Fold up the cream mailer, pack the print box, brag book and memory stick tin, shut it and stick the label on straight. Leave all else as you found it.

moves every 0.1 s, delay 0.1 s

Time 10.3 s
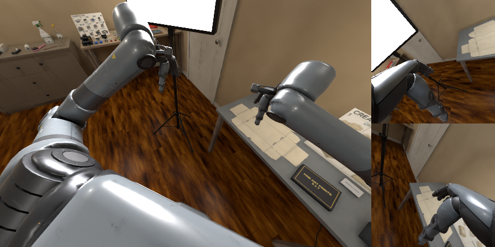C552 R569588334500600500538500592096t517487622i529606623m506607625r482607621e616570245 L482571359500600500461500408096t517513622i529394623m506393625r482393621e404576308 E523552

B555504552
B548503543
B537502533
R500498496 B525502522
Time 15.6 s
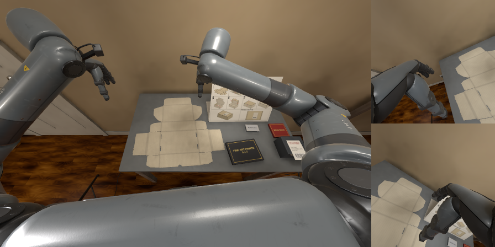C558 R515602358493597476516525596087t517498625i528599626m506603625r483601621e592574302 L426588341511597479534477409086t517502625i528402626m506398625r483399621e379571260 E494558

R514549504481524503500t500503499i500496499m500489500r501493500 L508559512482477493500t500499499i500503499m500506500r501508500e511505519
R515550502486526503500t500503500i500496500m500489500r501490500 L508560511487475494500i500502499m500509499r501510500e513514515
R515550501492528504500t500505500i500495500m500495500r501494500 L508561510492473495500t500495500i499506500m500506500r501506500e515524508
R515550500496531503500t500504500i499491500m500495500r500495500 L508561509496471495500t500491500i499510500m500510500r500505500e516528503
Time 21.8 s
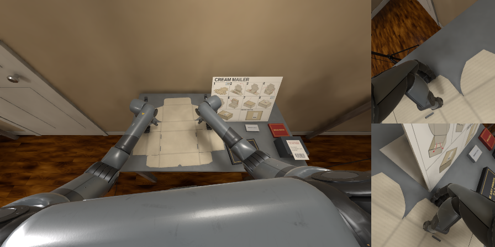C558 R528677361446584496584554505053t517512624i527582625m506583625r484581621e564614276 L443677356554584504584446505053t517487624i527418625m506417624r484418621e427613265 E494558

R498494500m500498500 L502495499i500499500m500502500
R497488500i500501500 L502489500
R496484500i500498500m500496500 L504484500i500502500m500504500
R493481500i500497499m500495499 L507482500i500502500
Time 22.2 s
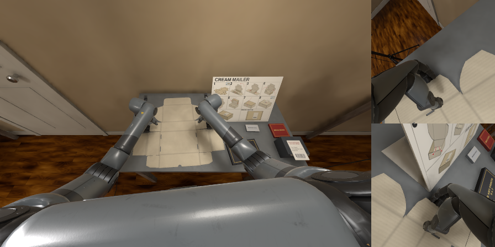C558 R528673360445584496584555505055t517512624i527584625m506584625r484581621e565614275 L444672355554584503584446505054t517487624i527417625m506416625r484418621e427613264 E494558

R490480500m500494499 L510480501500501499500m500505500
R486480500500500502500 L513480502500501497500m500506500
R483481500500500505500m500493499 L516482502500500495500m500507499
R481484499500500508500m500493499 L519485502500500493500i500501500m500508499
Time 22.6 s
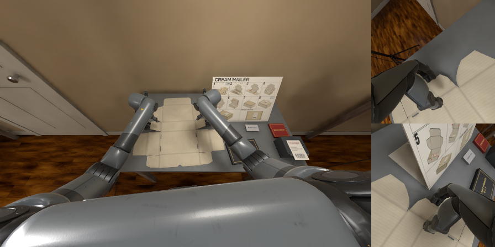C558 R524664360444583496582556505053t517512624i527581624m506583624r484581621e563614276 L448664356556583503583444505054t517487624i527418625m506416625r484418621e428613265 E494558

R479488499499500510500t500501500i500499500m500496500r500499500 L521488502501500490500t500499500i500502500m500505500r500501500e503501500
R478493500499500512500t500504500i500498500m500501501 L523493502501500488500t500497500m500499500e498500500
R480496500499500512500t501510499i500494500m500502501r500497500e497501498 L523498502500500488500t500490499i499507499m500499500r500504500e496499500
R480501500500500508500t501522497i499487499m500499501e501500501 L523504501499501491500t501478496i499510499m500504499e501500501
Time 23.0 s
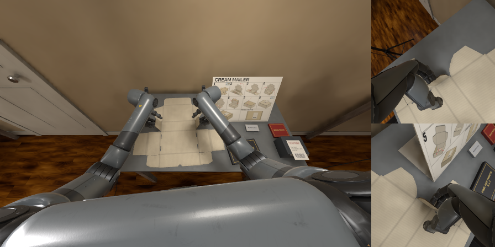C558 R515660360432573495573568504045t517516624i526579624m506576623r484580621e561614276 L457659357567574505574433504045t517484623i526425624m506421624r484420621e428613266 E494558

R481506500500500505500t502525495i499485498m500497500r500495500e503498504 L521508501499501494500t502476495i499510498m500506499r501506500e505501501
R482510500t501520495i499486497m500496500e499498504 L519512501500500497500t503472492i499514498m500509499e502500502
R484513499t501509498i499492499m500496500r501491500 L516514501t501485496i499508499m500508499r500505500e498498503
R486517499500500499500t498484504i501507502m500499502r500496500 L512518500500500501500t498517505i501492503m500501502e500498504
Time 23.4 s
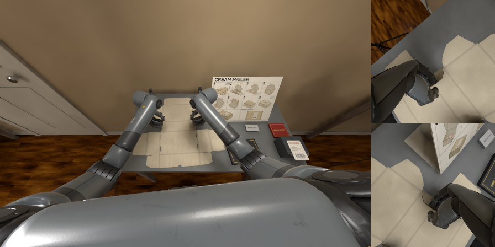C558 R507664359429570495570571504010t518540619i525563622m506571623r485574621e560614277 L465663356570571504571429504003t519455617i525440622m506431623r485426621e428612266 E494558

R489520499500500498500t498483505i501510503m500500502r500497500e497498505 L510520500500500502500t498522507i501487504m500499502r500503500
R493522499500500497500i501511502e499498505 L506523500499500503500i502482504r500502500
R497521500500500496500i501506501e497498503 L505522501500500503500
R497517500500500496500e496498503 L504517500500500504500
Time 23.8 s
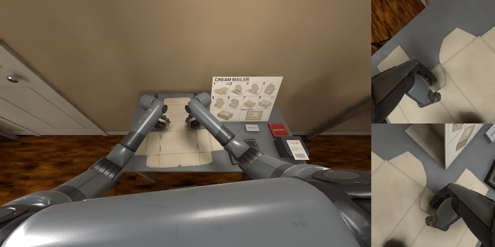C558 R504673359432573495573568504031t516524624i526573625m506571625r485571621e559613279 L468672357568574503573432504032t517476624i526427625m506429625r485429621e430612268 E494558

R496512499501500497500i500502501e499498504 L502512500i500498500e499497504
R497507499501500498500i500501501e502497505 L501507500500500502500i500499500e495496505
R500502500500500498500t500499500m500501500e504497505 L500502500500499503500t500501500m500499500e495497504
R506491501500500498500i500501500e507498503 L495490500500500503500i500499500
